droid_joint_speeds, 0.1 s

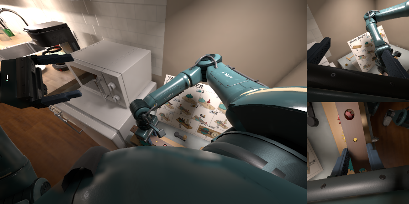R joints 79 33 -108 122 -99 82 -122, 275 -123 927, -19 -13 -97, -54 84 -1, 37. L joints 35 10 -1 113 97 -89 126, 413 51 1260, -2 -100 -7, -92 4 -38, 110. Torso joints 494. Base. Head -28 49. Camera 99 -36 1420, 59 -31 -75, -46 -89 0

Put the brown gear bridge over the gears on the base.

[-0.04, 0.00, 0.00, 0.00, -0.02, -0.05, -0.02, 0.76, 0.00, 0.00, 0.00, 0.00, 0.00, 0.00, 0.00, 0.00, 0.000, 0.000, 0.000, 0.00, 0.00, 0.00]
